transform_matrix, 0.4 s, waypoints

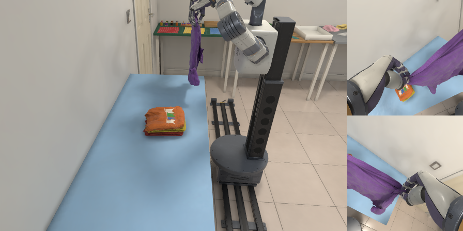R 396 -134 490, 2 8 -100, 100 5 2, 0, tips 16 42 122, 21 57 125, 4 56 124, -12 53 122, -27 55 109. L 397 134 490, 3 0 -100, -100 5 -3, 0, tips 16 -43 122, 22 -56 125, 4 -55 124, -12 -51 122, -28 -53 110. Base. Camera 428 1546 816, 5 -83 -55, -100 -7 1
right matrix: -0.054 0.998 0.018 0.396 0.995 0.053 0.079 -0.134 0.078 0.022 -0.997 0.490; gripper: 0.000; thumb: 0.016 0.042 0.122; index: 0.021 0.057 0.125; middle: 0.004 0.056 0.124; ring: -0.012 0.053 0.122; little: -0.027 0.055 0.109
left matrix: -0.050 -0.998 0.025 0.397 -0.999 0.050 -0.004 0.134 0.003 -0.026 -1.000 0.490; gripper: 0.000; thumb: 0.016 -0.043 0.122; index: 0.022 -0.056 0.125; middle: 0.004 -0.055 0.124; ring: -0.012 -0.051 0.122; little: -0.028 -0.053 0.110
base: 0.000 0.000 0.000

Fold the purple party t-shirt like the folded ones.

right matrix: -0.043 0.995 -0.086 0.333 0.992 0.053 0.117 -0.133 0.121 -0.080 -0.989 0.473; thumb: 0.017 0.052 0.118; index: 0.021 0.050 0.123; middle: 0.004 0.053 0.123
left matrix: -0.049 -0.995 -0.082 0.333 -0.999 0.049 0.003 0.136 0.001 0.082 -0.997 0.474; thumb: 0.017 -0.051 0.119; index: 0.021 -0.048 0.122; middle: 0.004 -0.053 0.123
